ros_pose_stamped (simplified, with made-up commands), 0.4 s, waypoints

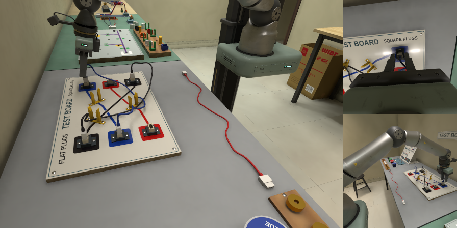R 101 -721 871, 0 -23 -97, -100 1 0, 26. Camera 823 -648 1172, -78 27 -57, 30 95 4
pose: {position: {x: 0.1013, y: -0.7206, z: 0.8708}, orientation: {x: 0.700, y: -0.704, z: 0.082, w: 0.084}}
gripper: {position: 0.0257}

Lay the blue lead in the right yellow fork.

pose: {position: {x: 0.1089, y: -0.7019, z: 0.9375}, orientation: {x: 0.749, y: -0.653, z: 0.073, w: 0.081}}
